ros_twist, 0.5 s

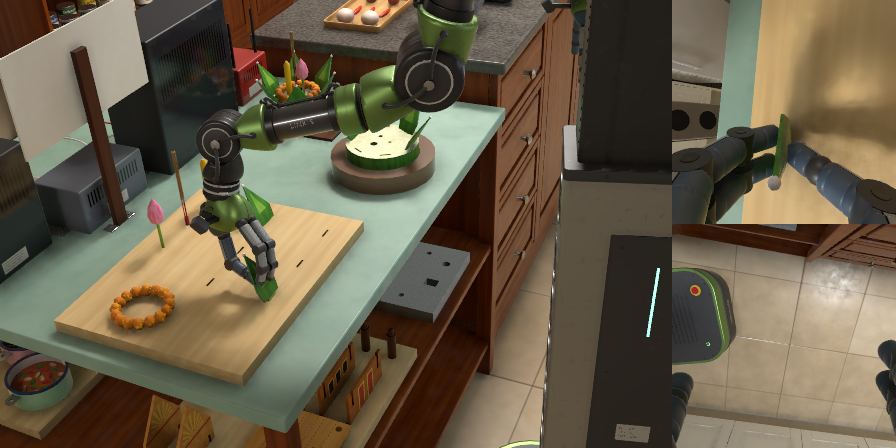R 563 71 188, 0 0 -100, 100 0 0, 126, tips 0 -75 146, 12 74 147, -12 74 147. L -33 588 59, -41 -49 -77, 19 78 -59, 3, tips 0 10 145, 12 -11 146, -12 -10 147. Base. Camera -1114 174 896, 81 21 -55, 20 -98 -7

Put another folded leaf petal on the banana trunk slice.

right_twist: {linear: {x: 0.000, y: 0.000, z: 0.000}, angular: {x: 0.00, y: 0.00, z: 0.00}}
right_gripper: {position: 0.126}
right_thumb: {thumb_x: 0.000, thumb_y: 0.000, thumb_z: 0.000}
right_index: {index_x: 0.000, index_y: 0.000, index_z: 0.000}
right_middle: {middle_x: 0.000, middle_y: 0.000, middle_z: 0.000}
left_twist: {linear: {x: 0.001, y: 0.000, z: 0.043}, angular: {x: 0.00, y: 0.00, z: 0.00}}
left_gripper: {position: 0.000}
left_thumb: {thumb_x: 0.000, thumb_y: 0.000, thumb_z: 0.000}
left_index: {index_x: 0.000, index_y: 0.000, index_z: 0.000}
left_middle: {middle_x: 0.000, middle_y: 0.000, middle_z: 0.000}
cmd_vel: {linear: {x: 0.000, y: 0.000}, angular: {z: 0.000}}
